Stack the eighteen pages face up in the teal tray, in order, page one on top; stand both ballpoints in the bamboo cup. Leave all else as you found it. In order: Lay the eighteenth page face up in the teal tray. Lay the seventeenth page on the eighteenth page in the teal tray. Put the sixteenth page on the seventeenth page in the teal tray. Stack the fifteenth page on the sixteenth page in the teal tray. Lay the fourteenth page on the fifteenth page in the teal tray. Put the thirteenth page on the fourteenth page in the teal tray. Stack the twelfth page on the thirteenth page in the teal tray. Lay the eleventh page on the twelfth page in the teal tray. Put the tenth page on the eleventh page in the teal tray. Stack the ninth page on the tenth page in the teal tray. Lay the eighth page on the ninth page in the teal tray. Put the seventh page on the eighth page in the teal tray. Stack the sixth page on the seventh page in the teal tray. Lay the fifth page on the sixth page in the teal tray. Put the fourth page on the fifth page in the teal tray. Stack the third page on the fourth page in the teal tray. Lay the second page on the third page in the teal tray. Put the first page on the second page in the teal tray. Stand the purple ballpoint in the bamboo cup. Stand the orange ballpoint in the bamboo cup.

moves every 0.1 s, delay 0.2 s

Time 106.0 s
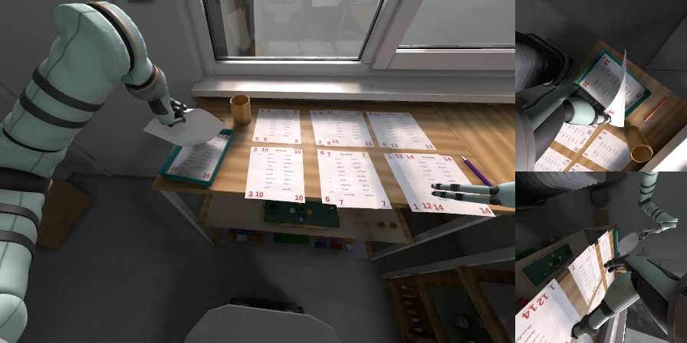C553 R604582291506582557401500511081t513480599i518598600m503599600e631567198 L452566342520549585512413548000t513463605i514455606m506463558e394558285 E506536

L506543479498500500500e500532489
L505542485e502533489
L504537490498500500500e504530489
L502532492e505527489
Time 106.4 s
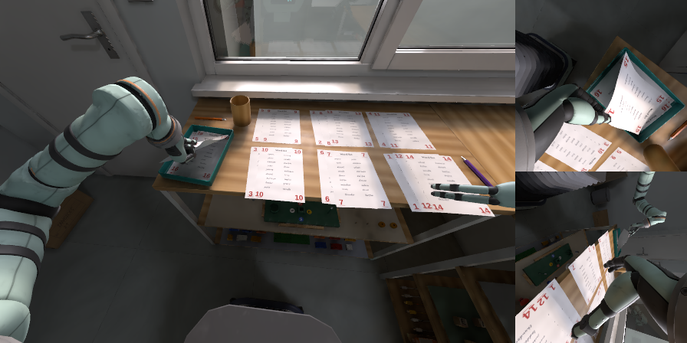C553 R604582292506582557401500511081t513480599i518598600m503599600e631567198 L455584331520551584512414549000t513463605i514455606m506463558e392571279 E506536

L501521494e504519492
L500511497499500500500e503510496
L500504499e502504499
Le502502500
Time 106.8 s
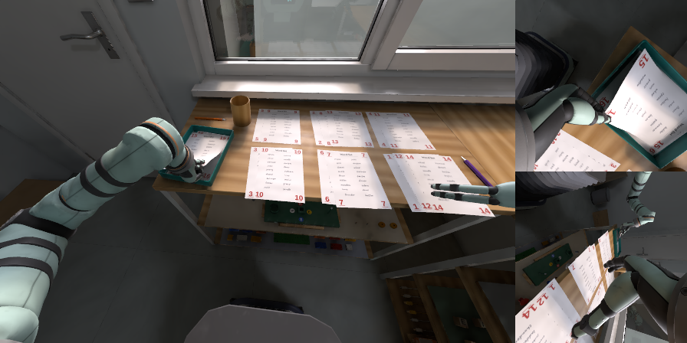C553 R604582292506582557401500511081t513480599i518598600m503599600e631567198 L456599328520552583512415551000t513463605i514455606m506463558e393582275 E506536

hold
L499498499
hold
L500497500t500496499i500503499m500500501
L500495501500501500500t500506500i499496500m500500503
